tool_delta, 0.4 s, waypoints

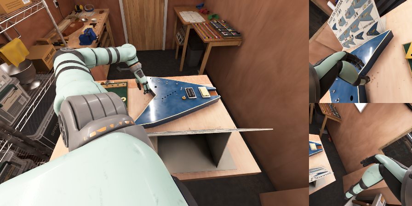R 286 32 125, 0 100 0, 87 0 50, 81, tips 13 -10 103, 18 89 104, 3 90 105. L -66 507 536, 1 100 0, -74 1 68, 30, tips 13 -18 104, 20 -61 105, 5 -60 105. Base. Head 60 49. Camera 604, 0 75 66, 100 0 0

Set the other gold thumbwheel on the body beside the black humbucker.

R500499499 L533559499500500449501t500500500i500500500m500501500 B500500500 E499499
